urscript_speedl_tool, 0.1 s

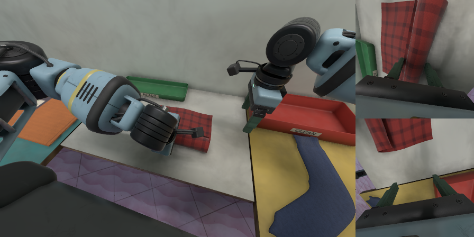R 214 298 268, -1 100 0, 28 0 96, 90. L -17 381 252, 13 87 48, -25 50 -83, 54. Base. Head 17 49. Camera 411, 0 75 66, 100 0 0

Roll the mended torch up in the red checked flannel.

speedl(in_tool([0.000, 0.000, 0.000, 0.00, 0.00, 0.00]), a=5) # right
rq_move(46) # right
speedl(in_tool([0.000, 0.000, 0.000, 0.00, 0.00, 0.00]), a=5) # left
rq_move(223) # left
set_base([0.000, 0.000, 0.00])
set_head([0.00, 0.00])
